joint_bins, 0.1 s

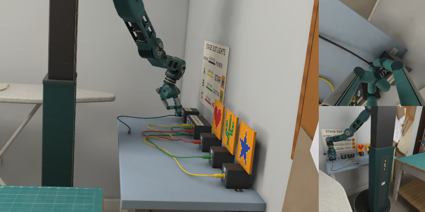R joints -49 38 41 16 -92 50, 409 368 36, 34 -2 -94, 94 -4 34, 18, tips 0 29 104, 11 6 149, -10 6 149. Torso joints 775. Base. Camera -30 -1554 491, 18 96 -21, 98 -17 7

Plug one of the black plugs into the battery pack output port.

128 128 128 128 128 128 49 128 129 129 137 133 132 119 133 132 128 128 128 128
